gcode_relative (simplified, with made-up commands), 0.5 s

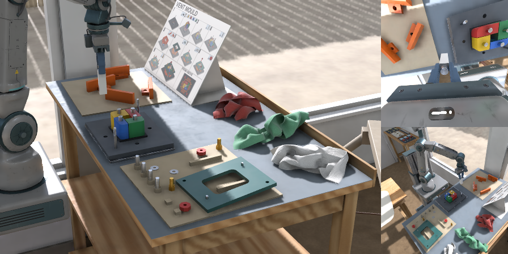R 387 220 1023, 0 1 -100, -17 -99 -1, 22. Base. Camera -124 -1539 1674, 38 82 -43, 91 -43 0

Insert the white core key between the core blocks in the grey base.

G91 G1 X11.5 Y-112.8 Z23.9 A-0.1 B0.3 C5.6 S0.0
